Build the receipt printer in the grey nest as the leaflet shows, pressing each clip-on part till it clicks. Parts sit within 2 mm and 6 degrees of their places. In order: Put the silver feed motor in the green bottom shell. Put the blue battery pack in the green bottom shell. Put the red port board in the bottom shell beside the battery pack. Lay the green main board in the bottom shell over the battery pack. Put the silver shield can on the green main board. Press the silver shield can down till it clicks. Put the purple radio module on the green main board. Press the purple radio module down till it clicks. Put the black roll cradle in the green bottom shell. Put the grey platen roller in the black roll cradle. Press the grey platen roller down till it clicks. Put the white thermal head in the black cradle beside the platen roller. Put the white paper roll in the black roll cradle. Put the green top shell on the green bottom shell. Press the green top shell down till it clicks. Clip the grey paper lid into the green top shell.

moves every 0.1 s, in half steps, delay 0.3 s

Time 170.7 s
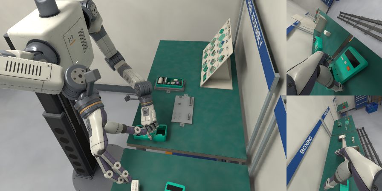C542 R484613326581556485468523408096t515488623i521606624m504606625r487607622l472604602e381548343 L490730435533594493519500598062t515506624i515401625m506457574r490460566l479461559e440683532

Lt500496500i500504500
hold
Lt500491501i500509501m500500498r500500498l500500498
Lt501486501i501514501m500500497r500500497l501500497
Li501514501m500500497
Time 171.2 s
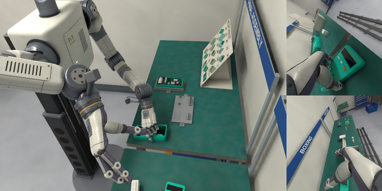C542 R484613326581556485468523408096t515488623i521606624m504606625r487607622l472604602e381548343 L490734435533594493519500598051t515498625i515408626m506457574r490460565l479461559e440683531

Lt500486500i501514500m500500497r500500497l501499497
Lm500500497r500500497
Lm500500497l500500498
L502490500498498502500m500500497r499500497l500500498e492502498
L502478502493494505500
L503468507488484510500t501486500m500500497r500499497l500499498
L503464513483476513500
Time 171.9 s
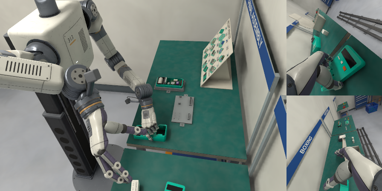C542 R484613326581556485468523408096t515488623i521606624m504606625r487607622l472604602e381548343 L490734435533594493519500598050t515498625i515410626m506456568r491460561l479460555e440683531

L506464520480470514500m500500497r500499498l500499498
L508466526481468512500
L508468530483468511500
L509470533484468509500m500499499r500499499l500499500
L510474537486466507500
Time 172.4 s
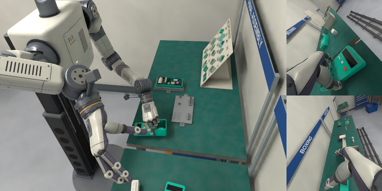C542 R484613326581556485468523408096t515488623i521606624m504606625r487607622l472604602e381548343 L491725438526596486499515599050t515498625i515410626m506456564r490459557l478459551e432684535

L512476539488464508500
L510478539490464508500m500499500r499499499
L509480541490464506500e438500486
L511484543491464504500e439498487
L513486544493462505500e453496498
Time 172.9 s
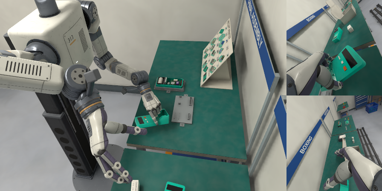C542 R484613326581556485468523408096t515488623i521606624m504606625r487607622l472604602e381548343 L494718448523595480467527590050t515498625i515410626m506455563r490458556l478458551e418684538

L513486544493462505500e461496500
L511486543493464505500e467494503
L511488543493464505500e470494506
L512490546495462505500e474494505
L513490544495462505500e477494501
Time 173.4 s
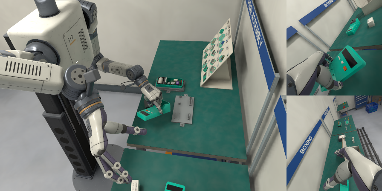C542 R484613326581556485468523408096t515488623i521606624m504606625r487607622l472604602e381548343 L496714458525595481440531574050t515498625i515410626m506455563r490457556l478458551e407684537

L511490543495462505500e478494499
L511492543495464503500e480496500
L512494546493464503500e484496498
L512492546493462503500e488498499
L510494545495462505500e490498498
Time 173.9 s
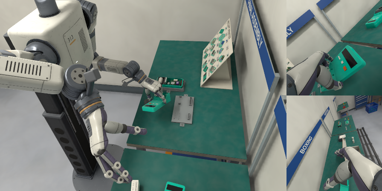C542 R484613326581556485468523408096t515488623i521606624m504606625r487607622l472604602e381548343 L500711471527595484417531547050t515498625i515410626m506455563r490457556l478458551e400682538

L510496545495462505500e494498499
L513494544493462503500e500498502
L513496544493462503500e503500505
L512496546493462503500e509502506
L514498546493462503500e512502509
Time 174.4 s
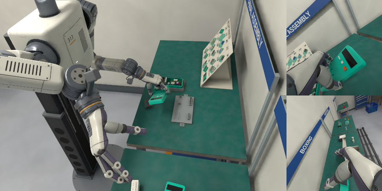C542 R484613326581556485468523408096t515488623i521606624m504606625r487607622l472604602e381548343 L503709484528595489405530510050t515498625i515410626m506455563r490457556l478458551e397681538

L512498546493462503500e510502500
L512500546495462503500e513504499
L513500544495464503500e513506495
L513500544495464503500e521506498
L513502544495462503500e520506492
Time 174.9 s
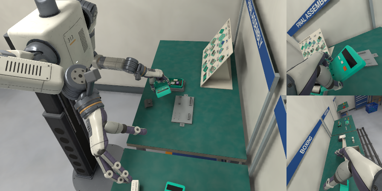C542 R484613326581556485468523408096t515488623i521606624m504606625r487607622l472604602e381548343 L506709496530595492406527478050t515498625i515410626m506455563r490457556l478458551e399681539

L512502546495462505500e523508489
L513502544494462507500e532508495
L513504542496464509500e533508489
L515504542496464509500e539506490
L515506542497464514500e548506494
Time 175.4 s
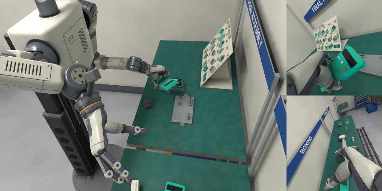C542 R484613326581556485468523408096t515488623i521606624m504606625r487607622l472604602e381548343 L510709509528596497421522443050t515498625i515410626m506455563r490457556l478458551e406683538

L514506540498466516500e550508487
L514508538500466518500e551508483
L513510536500468520500e561502495
L513510534501470523500e564498496
L515510534503470525500
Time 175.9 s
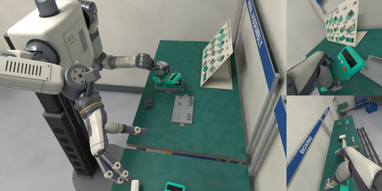C542 R484613326581556485468523408096t515488623i521606624m504606625r487607622l472604602e381548343 L513711519519598502439513421050t515498625i515410626m506455563r490457556l478458551e415685536

L514514530504472528500
L511516525504474528500
L510516519506476528500
L509518514506480530500
L506520510505486524500
